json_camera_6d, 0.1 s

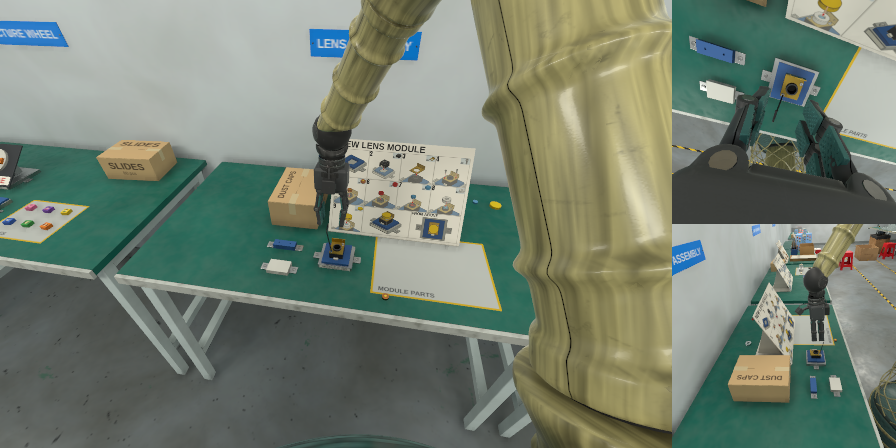R -11 -22 799, -1 81 59, 99 11 -13, 46. Base. Camera 668, 0 -76 -65
{"arm": {"position": [-0.011, -0.022, 0.799], "rotation": [0.170, -0.576, 0.800, 0.985, 0.108, -0.132], "gripper": 0.046}, "base": [0.000, 0.000, 0.000]}

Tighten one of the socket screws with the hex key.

{"arm": {"position": [-0.014, -0.018, 0.795], "rotation": [0.171, -0.620, 0.766, 0.985, 0.096, -0.143], "gripper": 0.046}, "base": [0.000, 0.000, 0.000]}
